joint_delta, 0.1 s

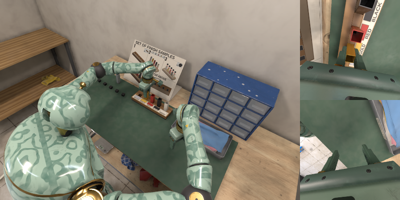R joints 116 35 -90 96 -118 121 110, 505 -162 162, -1 0 -100, 100 0 -1, 66. L joints 101 38 -85 76 -130 118 110, 590 259 76, 0 0 -100, -93 -37 1, 20. Torso joints 274. Base. Camera 137 -433 884, 40 57 -72, 85 -53 5

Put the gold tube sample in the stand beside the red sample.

L499502501505498498504494 B500500500
